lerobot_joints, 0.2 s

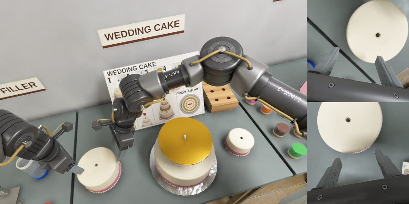R joints 101 -7 -108 74 -49 16 91, 542 146 108, 2 41 -91, 100 -4 0, 69. L joints 115 38 -125 97 -60 20 76, 564 296 130, 5 -15 -99, -95 -30 0, 74. Torso joints 724. Base. Camera 189 139 704, 60 -29 -75, -51 -86 -8
{"right_j1.pos": 100.6, "right_j2.pos": -7.4, "right_j3.pos": -107.9, "right_j4.pos": 74.0, "right_j5.pos": -49.3, "right_j6.pos": 16.2, "right_j7.pos": 91.0, "right_grip.pos": 62, "left_j1.pos": 115.4, "left_j2.pos": 38.3, "left_j3.pos": -124.8, "left_j4.pos": 96.9, "left_j5.pos": -60.0, "left_j6.pos": 19.8, "left_j7.pos": 76.0, "left_grip.pos": 67, "t1.pos": 723.9, "forward.pos": 0.0, "left.pos": 0.0, "turn_left.pos": 0.0}

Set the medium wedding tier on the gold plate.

{"right_j1.pos": 100.5, "right_j2.pos": -7.4, "right_j3.pos": -108.0, "right_j4.pos": 73.9, "right_j5.pos": -49.3, "right_j6.pos": 16.3, "right_j7.pos": 90.9, "right_grip.pos": 62, "left_j1.pos": 114.7, "left_j2.pos": 37.8, "left_j3.pos": -124.6, "left_j4.pos": 96.9, "left_j5.pos": -64.6, "left_j6.pos": 19.0, "left_j7.pos": 66.0, "left_grip.pos": 66, "t1.pos": 724.8, "forward.pos": -0.1, "left.pos": 0.0, "turn_left.pos": 0.0}
